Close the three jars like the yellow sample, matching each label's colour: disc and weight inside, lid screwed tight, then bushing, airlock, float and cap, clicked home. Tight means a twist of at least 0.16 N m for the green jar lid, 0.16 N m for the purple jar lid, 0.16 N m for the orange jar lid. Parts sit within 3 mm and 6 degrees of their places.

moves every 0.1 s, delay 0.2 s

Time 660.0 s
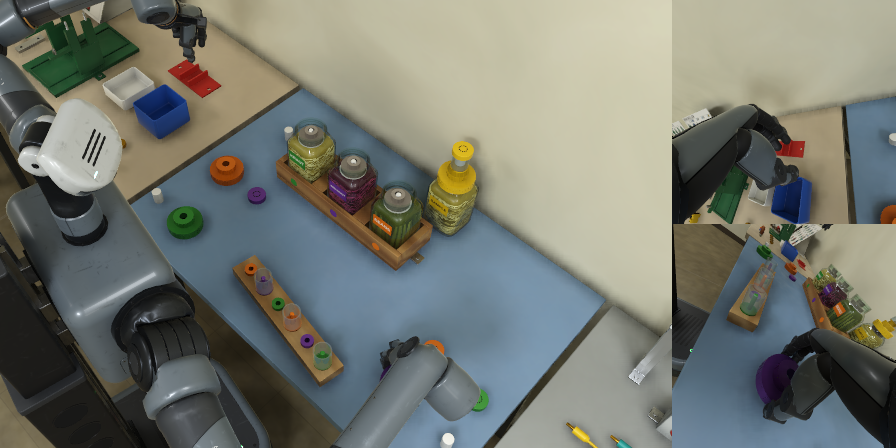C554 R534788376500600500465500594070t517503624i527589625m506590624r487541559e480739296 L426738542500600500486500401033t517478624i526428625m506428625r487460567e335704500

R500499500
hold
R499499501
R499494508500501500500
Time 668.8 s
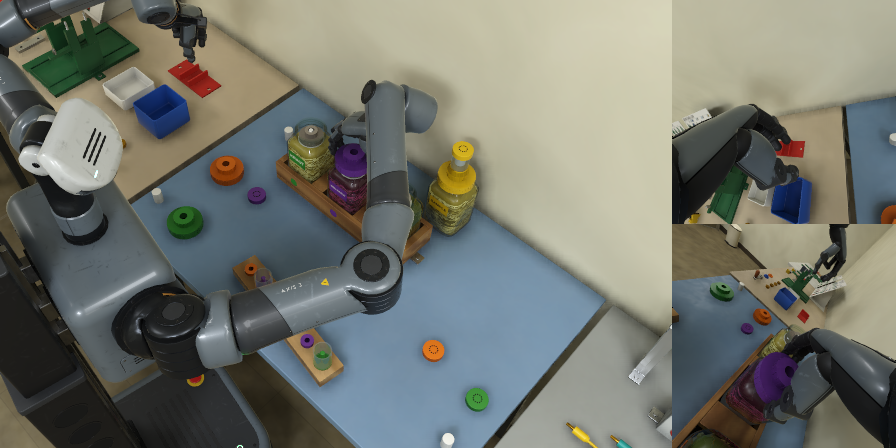C554 R513759484499600501428498570073t517503624i528593624m506591625r487540566e517715385 L426738542500600500486500401033t517478624i526428625m506428625r487460567e335705500

R499501500501543500500r500500497e496469478
R498500500501541500500r500500497
R498500500501540500500i500494501r500500497e492474497
R498500501501540500500t501513500r500500497
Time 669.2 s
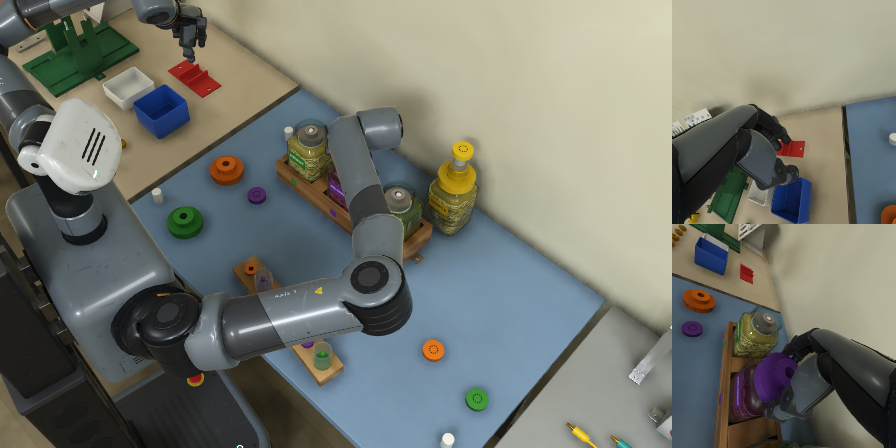C554 R513759483500600501488499599070t517504624i528591624m506590624r487540563e518704371 L426738542500600500486500401033t517478624i526428625m506428625r487460567e335705500

R498500501500542499500r500500497
R497500502500547499500e493490523
R497500504500552499500r500501498
R497500504500555499500e485491544
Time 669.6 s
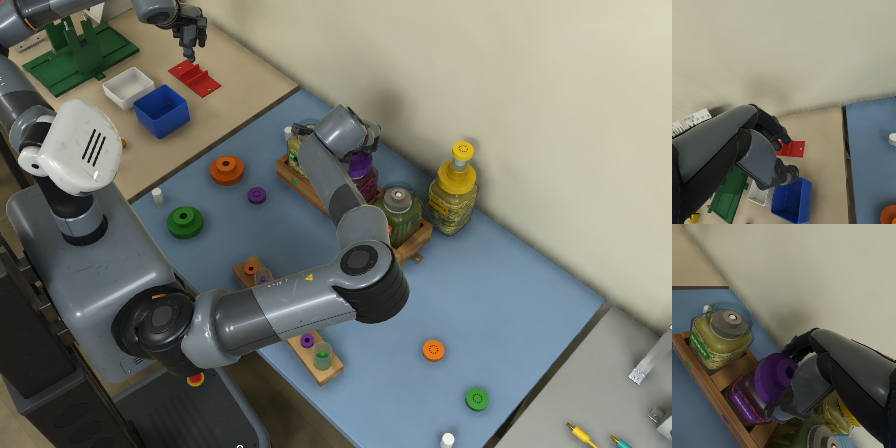C554 R512759483501600501549499587070t516504624i528591625m506590624r487540560e515696371 L426738542500600500486500401033t517478624i526428625m506428625r487460567e335705501

R497500504500555499500e481493549 L499501501
R498500504499555499500t503514500m500494500r500501499e477497551
R499500504499555500500e475504551
R499500504499555500500e473509549
